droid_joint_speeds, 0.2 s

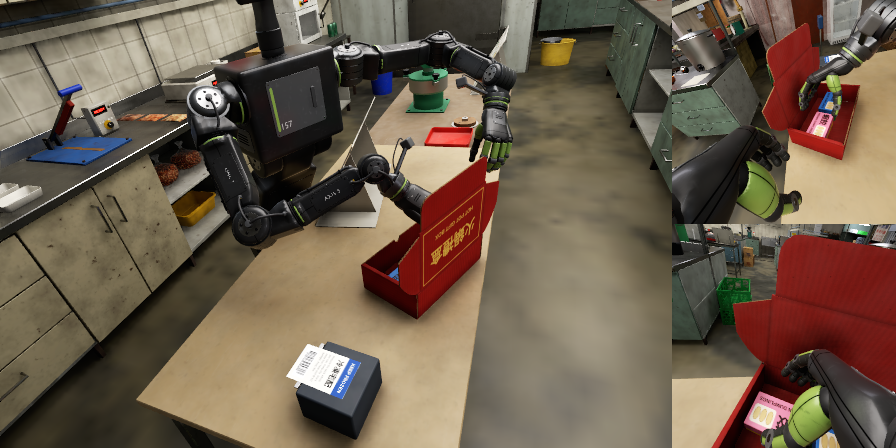R joints 46 12 -62 99 24 -69 73, 489 104 900, -4 47 -88, 100 10 1, 73, tips 15 3 124, 21 91 125, 4 91 125, -12 91 121, -28 93 108. L joints 77 77 -84 100 116 -54 -18, 441 306 965, -21 -28 -94, -81 59 1, 42, tips 15 -18 124, 21 -75 126, 4 -75 126, -13 -75 122, -28 -78 110. Torso joints 438. Base. Camera 990 -510 1455, -70 44 -56, 61 78 -14

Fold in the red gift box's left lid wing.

[0.05, 0.02, -0.03, 0.06, 0.01, -0.06, 0.04, 0.18, 0.000, -0.036, -0.003, 0.000, 0.034, 0.001, 0.001, 0.031, 0.000, 0.000, 0.033, 0.001, 0.000, 0.022, -0.011, 0.00, -0.07, 0.00, -0.09, 0.01, 0.03, 0.10, 0.51, 0.000, 0.032, 0.001, 0.000, -0.030, 0.000, 0.000, -0.030, 0.000, 0.000, -0.037, 0.001, 0.000, -0.030, 0.000, -0.002, 0.000, 0.000, 0.00]
